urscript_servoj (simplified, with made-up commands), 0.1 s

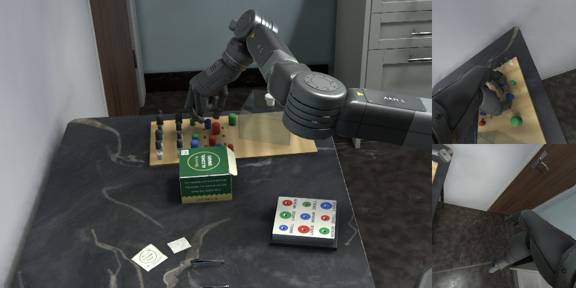R joints 152 39 -83 98 -89 97 -121, 565 -149 236, 0 0 -100, 100 0 0, 96, tips 15 -12 123, 21 106 124, 4 106 125, -13 107 122, -28 104 102. L joints 132 32 -98 82 64 -93 89, 716 226 41, 3 3 -100, -75 -66 -4, 20, tips 15 -29 124, 24 -64 125, 6 -65 125, -10 -41 66, -21 -39 60. Torso joints 42. Camera 63 1330 796, 42 -73 -55, -88 -47 -5
right: servoj([2.6553, 0.6732, -1.4415, 1.7103, -1.5569, 1.6970, -2.1039])
right: rq_move(0)
right: set_thumb([0.015, -0.012, 0.123])
right: set_index([0.021, 0.106, 0.124])
right: set_middle([0.004, 0.106, 0.125])
right: set_ring([-0.013, 0.107, 0.122])
right: set_little([-0.028, 0.104, 0.102])
left: servoj([2.2977, 0.5581, -1.7120, 1.4335, 1.1179, -1.6171, 1.5588])
left: rq_move(201)
left: set_thumb([0.015, -0.029, 0.124])
left: set_index([0.024, -0.064, 0.125])
left: set_middle([0.006, -0.065, 0.125])
left: set_ring([-0.010, -0.041, 0.066])
left: set_little([-0.021, -0.039, 0.060])
set_torso([0.042])

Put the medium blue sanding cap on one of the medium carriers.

left: servoj([2.2767, 0.5629, -1.7155, 1.4451, 1.1016, -1.6064, 1.5751])
left: rq_move(222)
left: set_thumb([0.015, -0.034, 0.124])
left: set_index([0.024, -0.061, 0.125])
left: set_middle([0.006, -0.061, 0.125])
